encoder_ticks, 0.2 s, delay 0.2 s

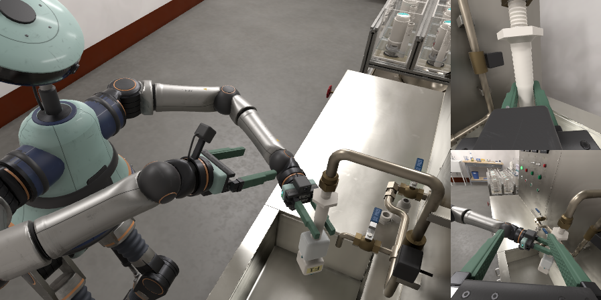R joints 117 31 -95 85 -46 34 -22, 537 49 609, 35 87 -36, 93 -38 0, 80. L joints 84 38 -91 74 27 11 59, 693 87 448, 70 -71 0, -71 -70 1, 25. Torso joints 301. Camera 766 -509 1150, -36 68 -65, 88 47 1
3383,2401,969,3017,1523,2439,1795,80,2999,2483,1016,2890,2357,2174,2720,25,301

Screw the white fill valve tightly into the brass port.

3383,2403,969,3019,1523,2437,1795,80,2718,2393,1427,3046,2123,1750,2639,15,302
